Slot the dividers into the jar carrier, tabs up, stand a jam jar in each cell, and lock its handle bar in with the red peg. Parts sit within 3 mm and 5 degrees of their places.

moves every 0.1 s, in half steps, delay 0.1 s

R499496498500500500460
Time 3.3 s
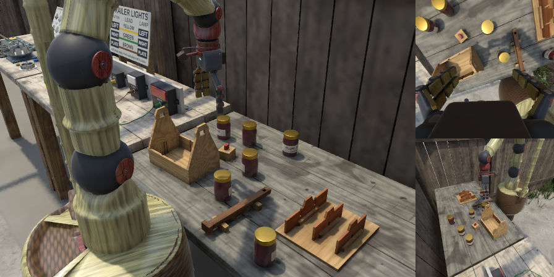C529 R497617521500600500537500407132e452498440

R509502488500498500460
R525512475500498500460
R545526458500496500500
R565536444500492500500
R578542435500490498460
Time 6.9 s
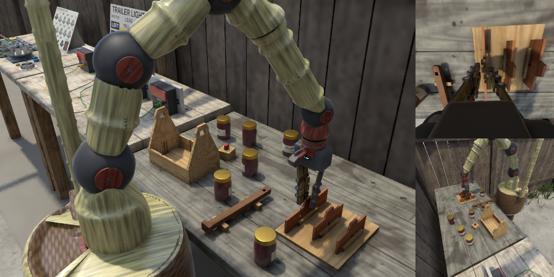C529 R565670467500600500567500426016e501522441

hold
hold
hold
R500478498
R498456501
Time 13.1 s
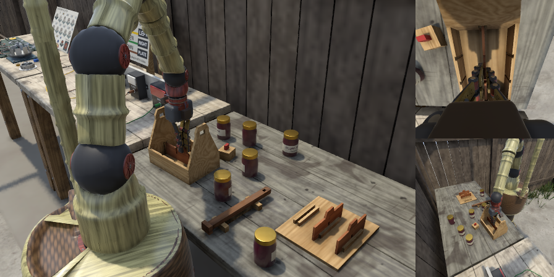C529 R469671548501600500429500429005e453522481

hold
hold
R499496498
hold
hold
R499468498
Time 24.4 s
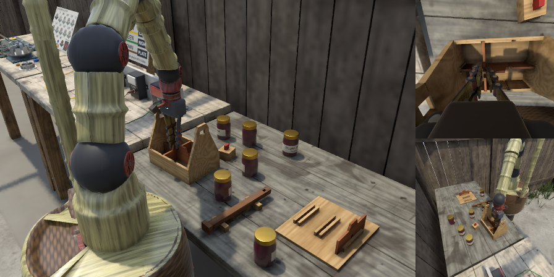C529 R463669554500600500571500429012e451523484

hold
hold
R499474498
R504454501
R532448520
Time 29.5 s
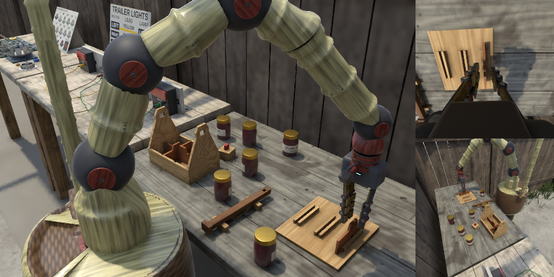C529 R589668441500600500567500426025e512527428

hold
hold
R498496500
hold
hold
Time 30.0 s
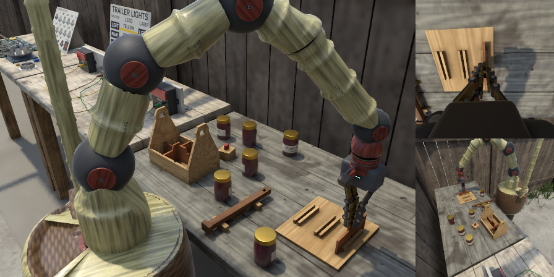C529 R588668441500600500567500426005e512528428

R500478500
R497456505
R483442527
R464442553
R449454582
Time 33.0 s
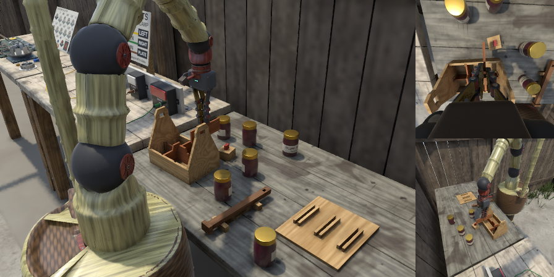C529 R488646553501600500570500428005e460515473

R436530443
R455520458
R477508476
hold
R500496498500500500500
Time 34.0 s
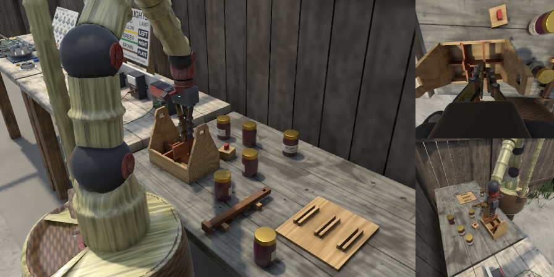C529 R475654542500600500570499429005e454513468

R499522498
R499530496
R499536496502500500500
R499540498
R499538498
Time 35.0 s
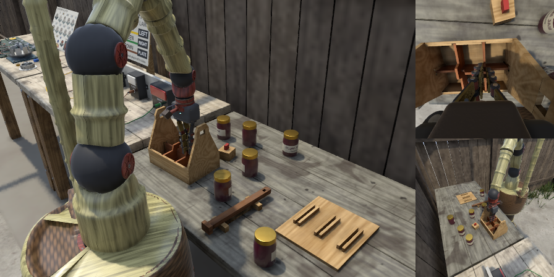C529 R475669542501600500571499429010e456520477

hold
R499496496
hold
hold
hold
hold
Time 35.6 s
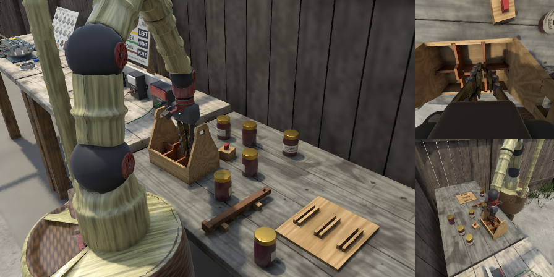C529 R475669542501600500570499429013e456520477

hold
R499496496
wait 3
R499474498
R504456501500502500500
R530456522502520500500
R557472543500540500500
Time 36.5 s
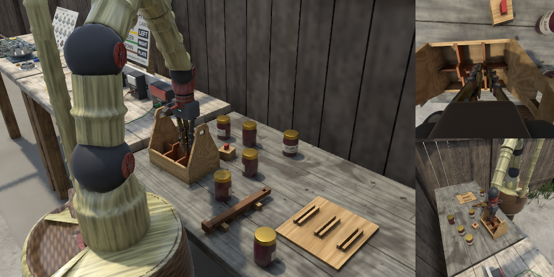C529 R476665542501600500570500429013e456518474

R574478549500552502500
R577482538500556500500
R576478519500558498500
R570478499500560498500
R568478484502560499500
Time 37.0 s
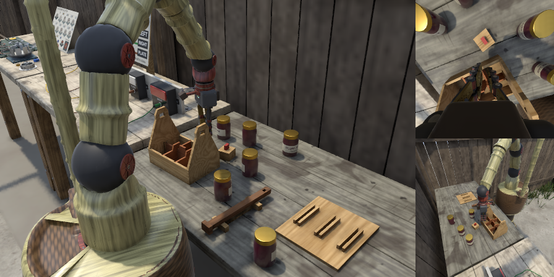C529 R494660552500600499531499405013e464521478

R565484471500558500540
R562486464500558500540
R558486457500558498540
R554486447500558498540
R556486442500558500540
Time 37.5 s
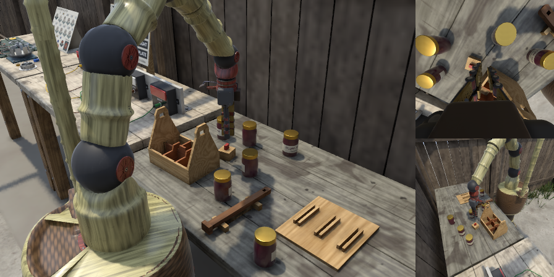C529 R513655544500600500472500404019e473519472

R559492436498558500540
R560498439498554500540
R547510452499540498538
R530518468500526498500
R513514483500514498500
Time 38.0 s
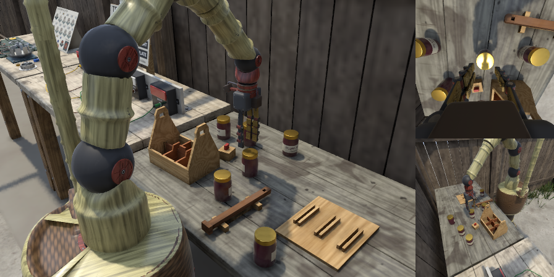C529 R528656530500600500432500427053e479519467

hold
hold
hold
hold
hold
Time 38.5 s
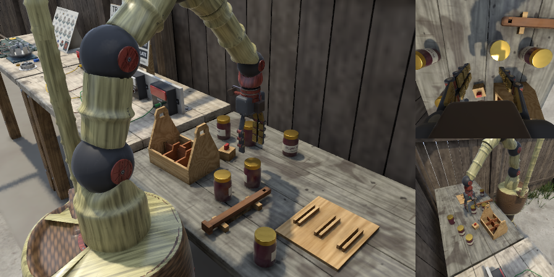C529 R529658529500600500429500429078e479519467

R499500479
R499502461
R501502447
R500502440500500502500
R500504440
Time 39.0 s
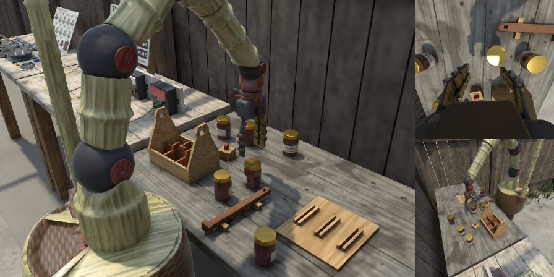C529 R529659520500600500429500429078e479517462

R501508445500500500460
R500520465498500500460
R499532485498500500460
R499524498
hold
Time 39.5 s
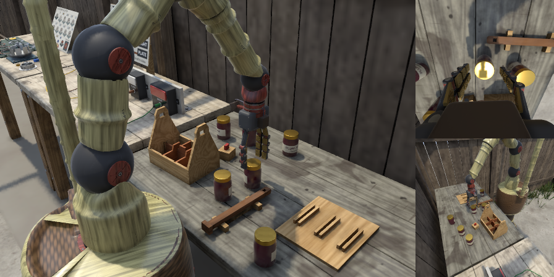C529 R529665511499600499429499429078e481519461

R499494498502500500460
R497494495502500500460
R499496498500500500460
R498498500500500500460
R498498500500500500490
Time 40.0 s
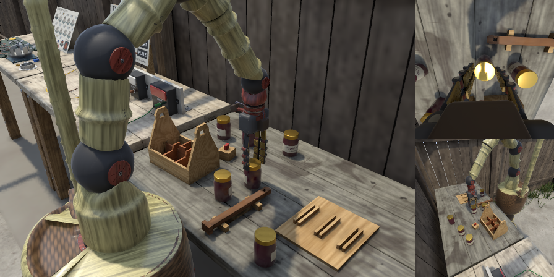C529 R530665512499600499429499429053e481518460

R499498498500500498490
R499498498500500498490
hold
hold
R500478498
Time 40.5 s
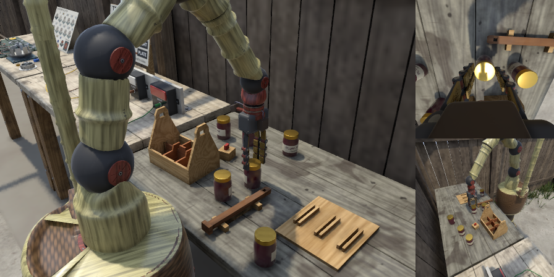C529 R529665512500600499429499429053e481518461

R497458503
R487442526
R473440551
R464450580
R457462599
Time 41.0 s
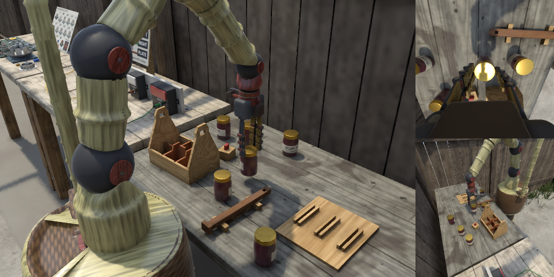C529 R525653522501600499429500429053e475515461

R454472604
R452472603
R445472598
R437470589
R422470567
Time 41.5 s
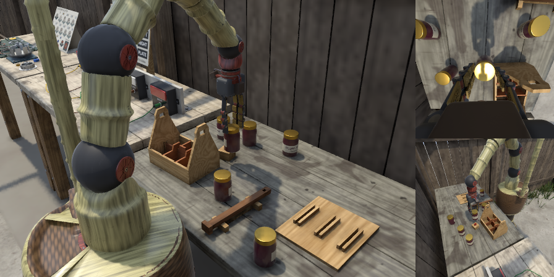C529 R511646549500600499429499429053e469518473

R407472535
R407476485
R418482447
R441490438
R465494450
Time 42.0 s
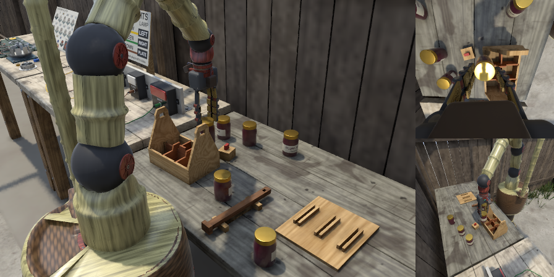C529 R490643548501600500429501429053e460513469

R486496474
hold
hold
hold
R497494495
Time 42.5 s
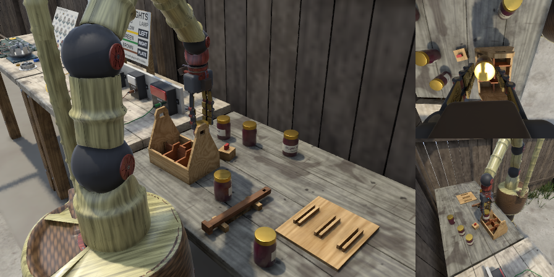C529 R487643544500600499429500429053e457511465

hold
hold
R499494496
hold
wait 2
R500514490
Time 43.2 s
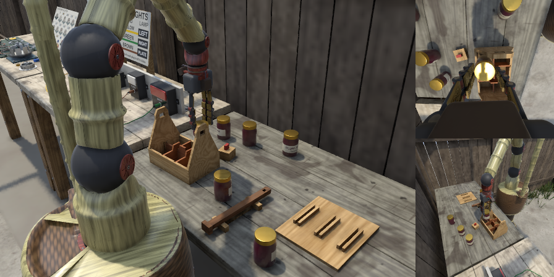C529 R487643543500600500429500429053e457511465

R504536484
R504554484500500502500
R502556492
R499556496
R497546497
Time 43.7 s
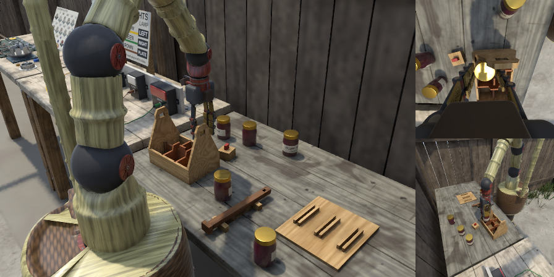C529 R488654541499600499429499429053e460514469

R497530497
R499520496502500499510
R499508496502500500507
R499498496500500500500
R499498498
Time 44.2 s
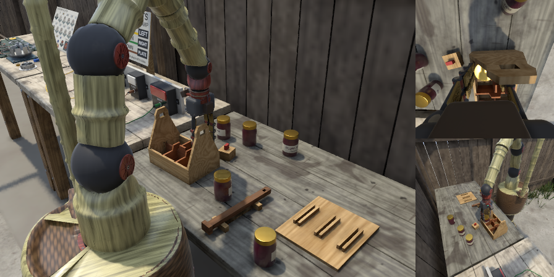C529 R488662541499600500429499429053e461518473

hold
hold
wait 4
R500498498
hold
R500496498
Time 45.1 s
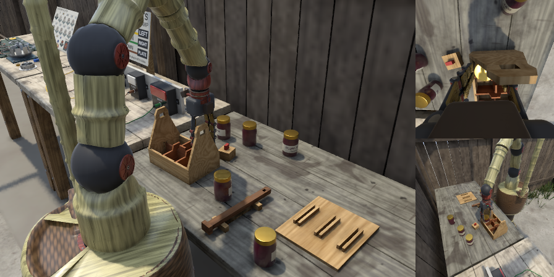C529 R488663541500600499429499429060e461519473

hold
hold
R499496498500500500460
R499496498500500500460
R499496498500500500460
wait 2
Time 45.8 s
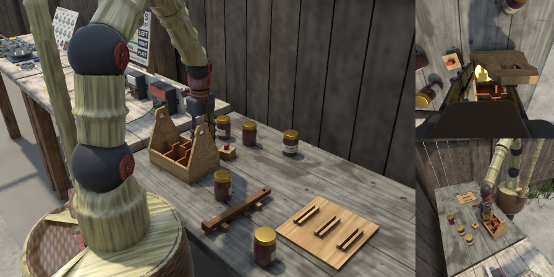C529 R488663541499600499429499429057e461519473

R499498498502500500460
R500498500502500500490
R500498498500500500490
R500498500500500498490
hold
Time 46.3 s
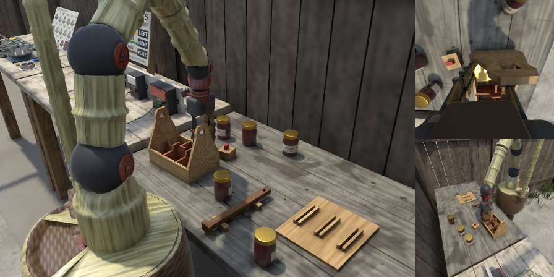C529 R488663541499600499429499429053e462519474

hold
hold
R499498498500500500500
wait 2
R499494496
R499490498
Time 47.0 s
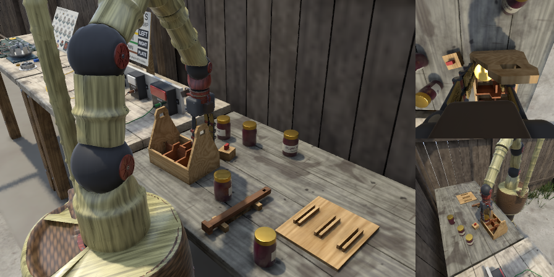C529 R488663542500600500429499429053e461519474

hold
hold
R498498500
R498502500500500500510
R499500498500500500507
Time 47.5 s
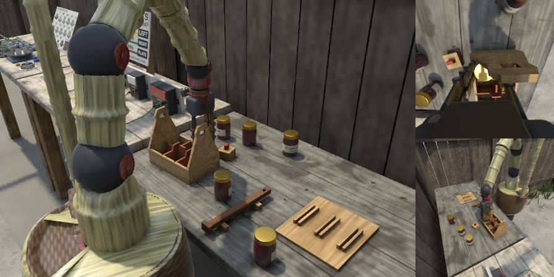C529 R488663542499600499429499429053e461519474

hold
hold
hold
hold
hold
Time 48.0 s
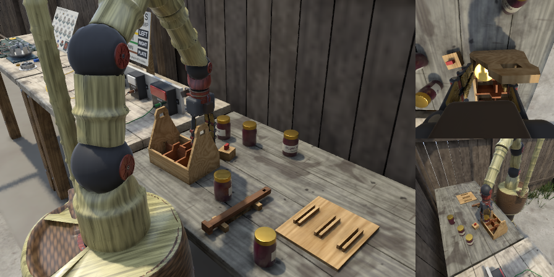C529 R488663542499600499429499429060e461519474

hold
R500474498
R504448501
R524428518
R546420532
R567410531
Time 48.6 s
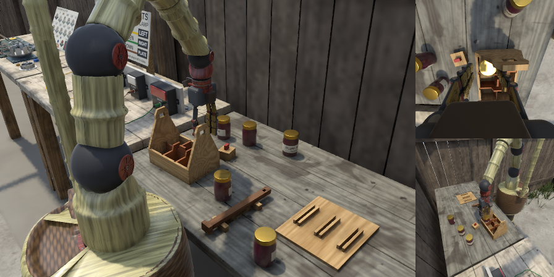C529 R491652545500600500429500429060e461516470

R572410508500500500500
R557436452
R535470401500500498518
R511500373
R497518370
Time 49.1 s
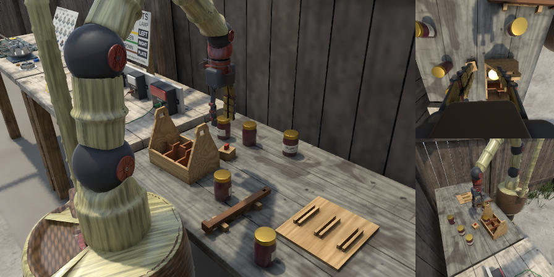C529 R506637535500600500429500429060e463509461

R492534372
R491542376
R491554387
R491564401
R494564433
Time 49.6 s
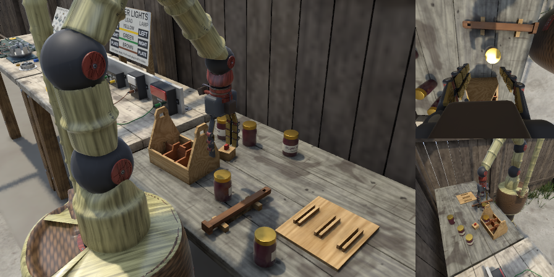C529 R504648503500600501429500429078e460505445

R497550464
R497528487
hold
hold
hold
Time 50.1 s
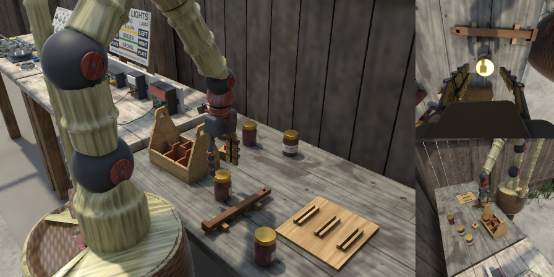C529 R504658497500600500429500429078e463507446

R501510496
R501524496502500500460
R500532498502500500460
R499526498500500500460
R499514498
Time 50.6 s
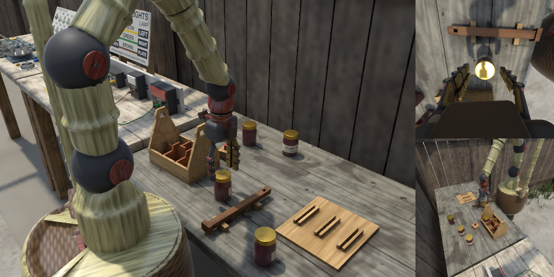C529 R504663496499600500429500429077e465509448

R499502498500500498460
R499496496502500499460
R497496495502500500460
R499496498500500500460
R499496498500500500490
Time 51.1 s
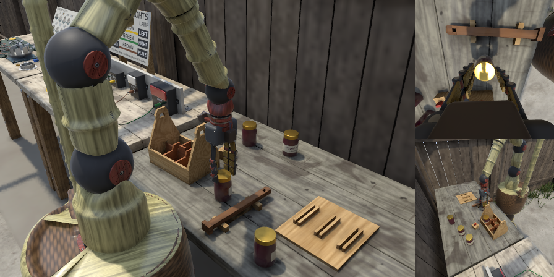C529 R504665496500600501429501429053e466510449

R499496498500500500490
R499496498500500500490
hold
hold
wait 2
R499478498
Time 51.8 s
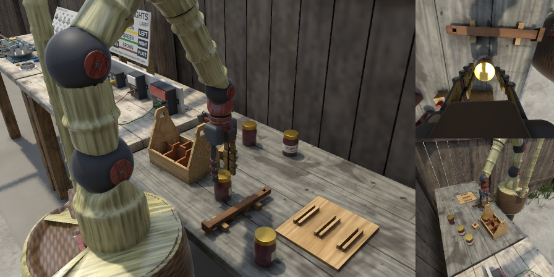C529 R504665496500600501430501429053e466510449

R499454498
R498426500
R496406501
R488392507
R478386513
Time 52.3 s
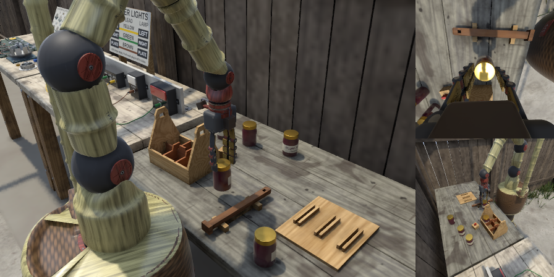C529 R503649497500600501429501429053e456503438

R463392524
R448402535
R429424546500502502500
R415448553
R405476559
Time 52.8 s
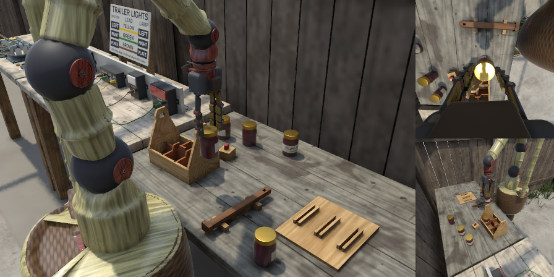C529 R492626504501600500429501430053e447498430

R406496565
R415520570
R433540570
R473562561
R506574549
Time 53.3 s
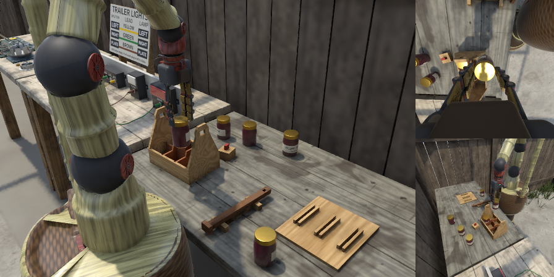C529 R470628522501600499429500430053e446500439

R524564529
R525542514
R514516503
hold
hold
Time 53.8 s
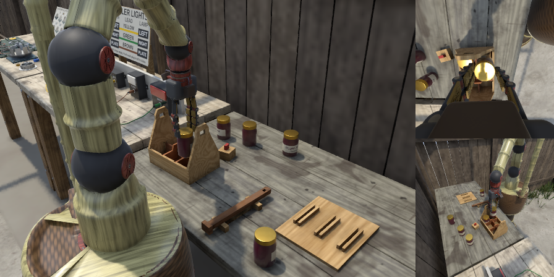C529 R474643530499600500429500430053e451505453

R499496498
hold
hold
R500496498
hold
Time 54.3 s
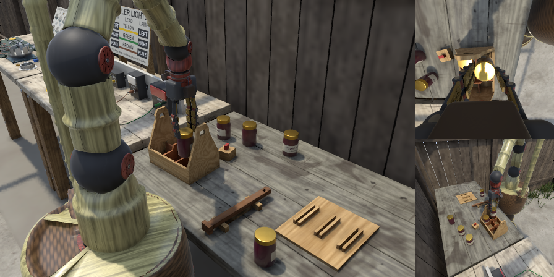C529 R474643530500600500429500430053e451506454

hold
R504516493
R509538490
R507554489
R503556495500500498500
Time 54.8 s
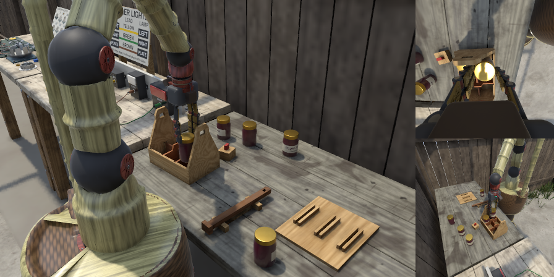C529 R475649529500600500429500430053e452507456

R499554496
R497546497
R497532495
R499520496502500500510
R499508496502500500507
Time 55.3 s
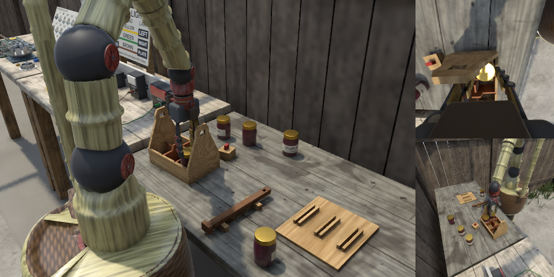C529 R476662529500600500429500430053e454513464

hold
hold
hold
R499496498
hold
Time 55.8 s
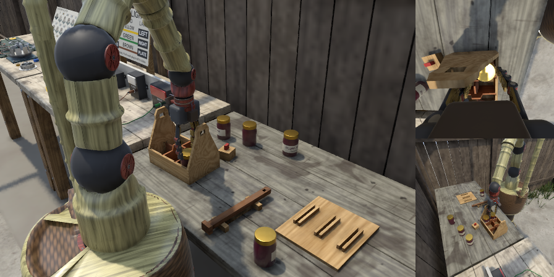C529 R476663529500600501429501430060e455513465

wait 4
R499496498
hold
hold
R499472498
R493448494
R475430477
R454428452
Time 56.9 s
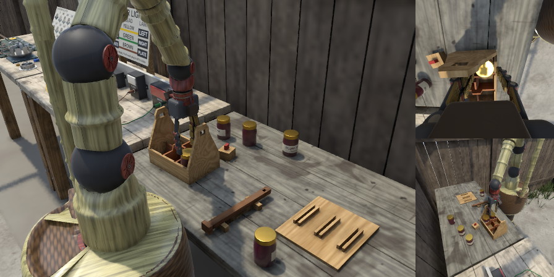C529 R473654527500600501429501430060e452509458

R454424429
R467428409498500500518
R495442396498500501500
R520460387
R541480384
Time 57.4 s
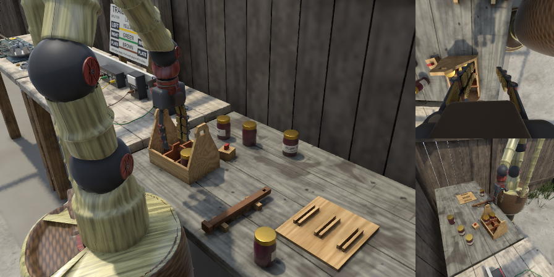C529 R468639506501600502429502430060e445500435

R556492388
R566504393
R571510396
R576516399
R580520402
